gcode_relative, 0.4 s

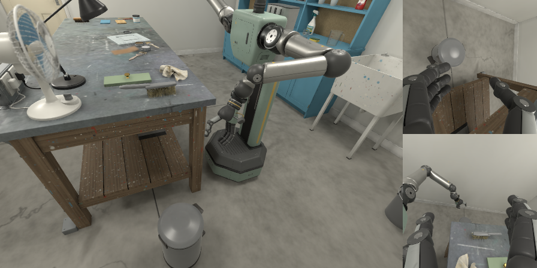R 371 -55 1428, 20 93 -31, 92 -7 38, 126, tips 0 -75 145, 23 74 147, 0 74 147, -23 74 147. L 516 503 865, 58 22 -78, 82 -15 56, 70, tips 0 45 145, 23 -42 147, 0 -42 147, -23 -42 147. Camera 831 1059 1402, -31 -71 -64, -93 37 4

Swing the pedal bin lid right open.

T1 G91 G1 X0.0 Y0.1 Z0.0
T2 G91 G1 X19.7 Y0.1 Z-81.1 A-11.6 B-2.4 C16.4 S69.9
